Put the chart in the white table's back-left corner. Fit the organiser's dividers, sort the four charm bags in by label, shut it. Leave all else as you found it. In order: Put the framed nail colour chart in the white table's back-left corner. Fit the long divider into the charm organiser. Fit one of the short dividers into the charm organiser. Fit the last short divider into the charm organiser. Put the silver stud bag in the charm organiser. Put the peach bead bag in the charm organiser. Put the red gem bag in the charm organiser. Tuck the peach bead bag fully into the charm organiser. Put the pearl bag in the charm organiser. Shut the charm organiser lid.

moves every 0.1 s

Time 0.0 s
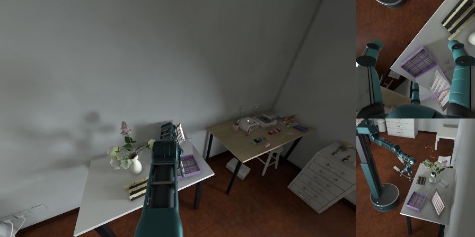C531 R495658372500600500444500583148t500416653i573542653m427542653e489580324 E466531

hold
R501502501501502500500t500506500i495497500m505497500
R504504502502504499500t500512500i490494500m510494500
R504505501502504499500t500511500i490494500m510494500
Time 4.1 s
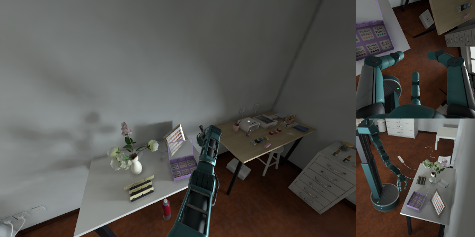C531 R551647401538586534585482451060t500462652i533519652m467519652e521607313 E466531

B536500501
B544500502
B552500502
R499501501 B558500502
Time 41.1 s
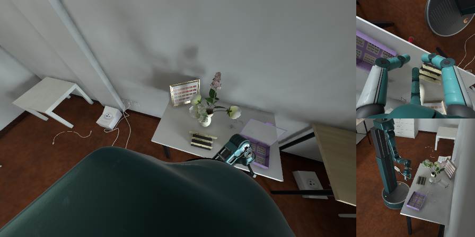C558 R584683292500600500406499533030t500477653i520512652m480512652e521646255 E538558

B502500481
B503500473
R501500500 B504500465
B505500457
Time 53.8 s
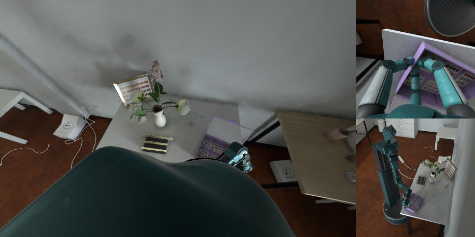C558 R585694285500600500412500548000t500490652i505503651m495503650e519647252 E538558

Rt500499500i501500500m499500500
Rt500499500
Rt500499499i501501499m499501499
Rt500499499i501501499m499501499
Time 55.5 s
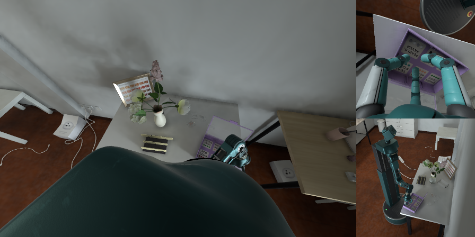C558 R573682292495600501408495539029t500477653i520512653m480511653e518647253 E538558

R447496531502487508500
R446498531503487509500
R446498530504487508500
R446498529504486508500
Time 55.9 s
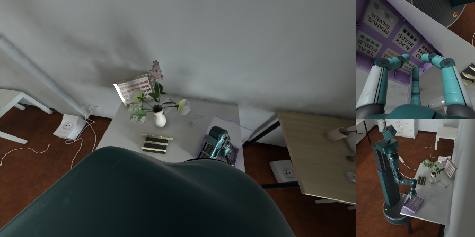C558 R551681304485599502403485521030t500477653i520512653m480512653e514647253 E538558

R445498529505486508500
R445498529506487508500
R444499528506487507500
R444499527506487507500
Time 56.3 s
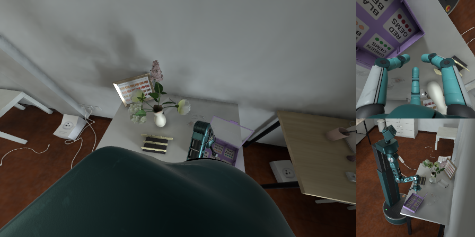C558 R528680315475597505403475501030t500477653i520512653m480512653e512647254 E538558

R444500526506487507500
R444500524507488507500
R442500523507488506500
R442500522507488506500
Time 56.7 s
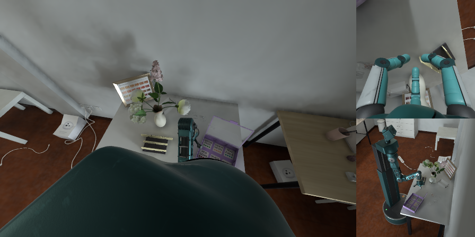C558 R504680325466594507407468481030t500477653i520512653m480512653e509646257 E538558

R441502521506489507500
R442504519505490507500
R443507516504491507500
R446509513503492507500
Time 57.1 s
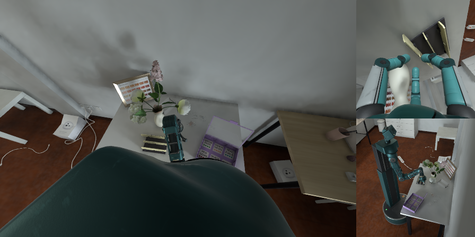C558 R480681333457590508414462465030t500477653i520512653m480512653e504645262 E538558

R457509509502494507500
R470507506501496505500
R485504503500498503500
R495502501
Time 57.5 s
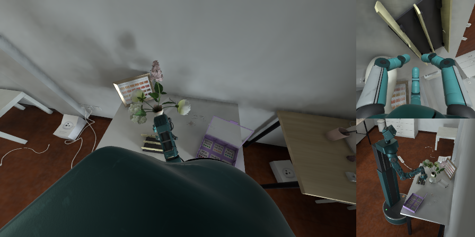C558 R466684335451587505419457459030t500477653i520512653m480512653e501644265 E538558

hold
hold
R501508499
R501515499
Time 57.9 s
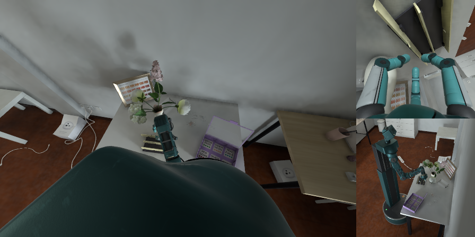C558 R466685335450587506420457459030t500477653i520512653m480512653e502645265 E538558

R501519499
R500518499
R500516499
R500513499
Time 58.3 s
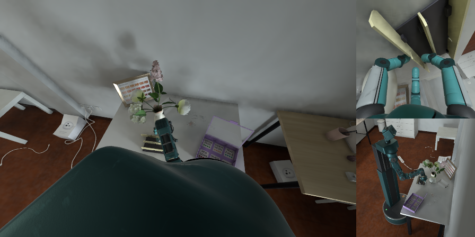C558 R466693335450587505420456459030t500477653i520512653m480512653e502645263 E538558

R500507500
hold
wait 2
Rt500505500i495497500m505497500
hold
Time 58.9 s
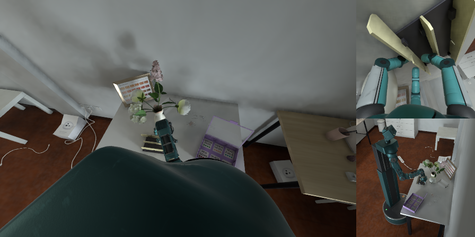C558 R466694335450587506420457459028t500478653i520511653m481511653e502645263 E538558

Rt500505500i495497500m505497500
Rt500505500i495497500m505497500
Rt500505500i495497500m505497500
Rt500505500i495497500m505497500
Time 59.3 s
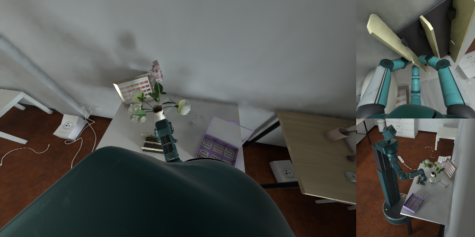C558 R466694335450587506420457459014t500485653i513508653m487508653e502645263 E538558

Rt500505500i494497500m505497500
Rt500505500i494497500m505497500
Rt500505500i498499499m506497499
Rt500502499i496498498m503498498
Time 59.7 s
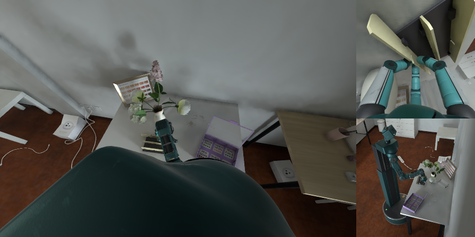C558 R466694335450587506420457459005t500490653i510506654m491505654e502645263 E538558

Rt500511494i483490489m515492490
Rt500520486i471483478m526485479
Rt500526481i464479468m532481470
Rm531482471
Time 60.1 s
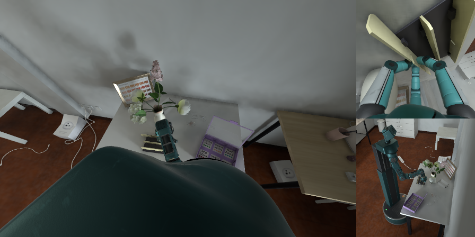C558 R466694334450587505420457459000t500493651i509505653m494503651e502645263 E538558

Rt500524483
hold
hold
R500492500
R501482500
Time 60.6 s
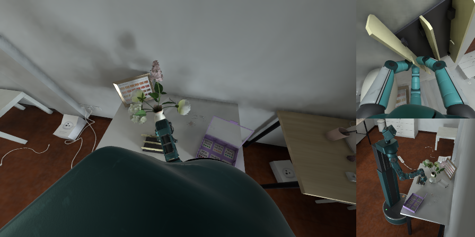C558 R466693334450587506420457459000t500494650i509505653m495503651e502645263 E538558

R504471500
R511468498499500500500
R529476496496500500500
R548489492494501501500
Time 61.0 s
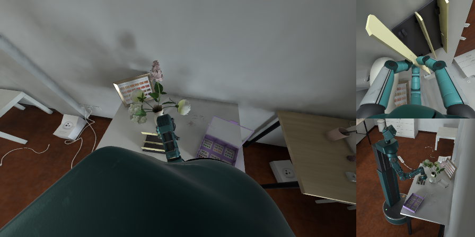C558 R472682334451587504419456460000t500494650i509505653m495503651e503645264 E538558

R558496490493502502500
R560498488494503501500
R560498486496504500500
R559499484497504500500
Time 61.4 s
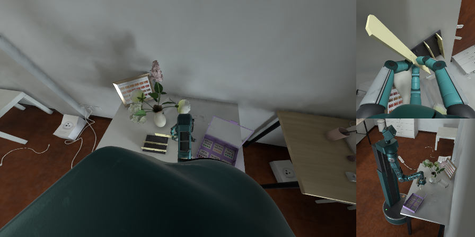C558 R496681329449586500419451468000t500494650i509505653m495503651e509646262 E538558

R558499483498505500500
R558499483499505500500
R558500482500506500500
R557501482501506500500
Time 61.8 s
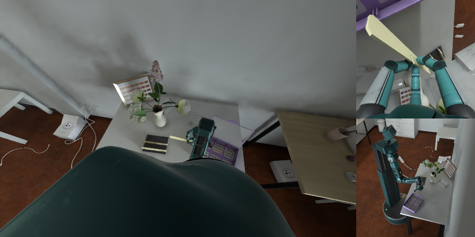C558 R521680322448585502417450475000t500494650i509505653m495503651e515646259 E538558

R557501480502506500500
R557501480503506499500
R557500479503507498500
R557501479504507498500
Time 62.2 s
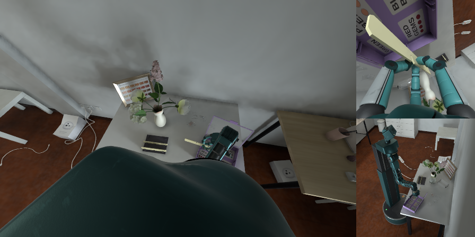C558 R545680314448585510415451480000t500494650i509505653m495503651e520646257 E538558

R555501478504507497500
R550502479504507496500
R539503483503505496500
R527503489502504497500
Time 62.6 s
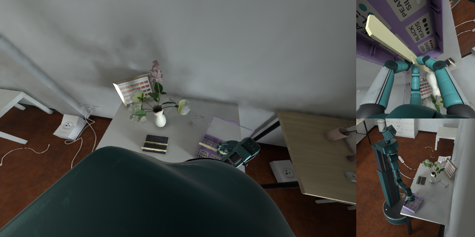C558 R565681306453586520412455486000t500494650i509505653m495503651e526645256 E538558

R514501495
hold
R500500500
hold
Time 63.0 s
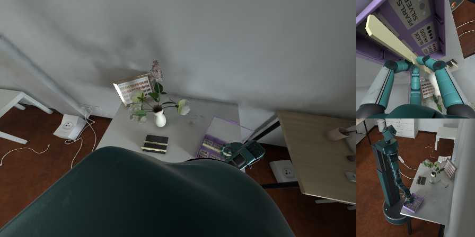C558 R569681305454586522411456487000t500494650i509505653m495503651e527645256 E538558

hold
R499502501499500501500
R498505503497500503500
R498507503497500504500
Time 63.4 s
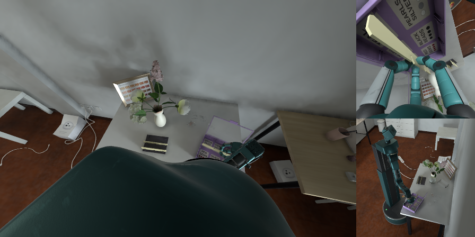C558 R568683306452586519412453488000t500494650i509505653m495503651e528644257 E538558

R499508502498500503500
R500508501499500501500
R500507500
R499508499
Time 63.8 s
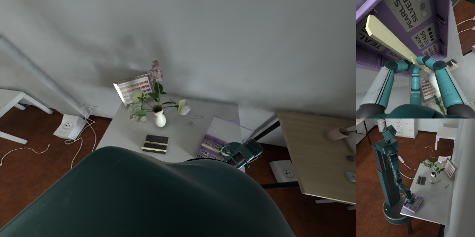C558 R568686306451585518413452489000t500494650i509505653m495503651e529644257 E538558

R499510500
R500512500
R500513500
R501513500
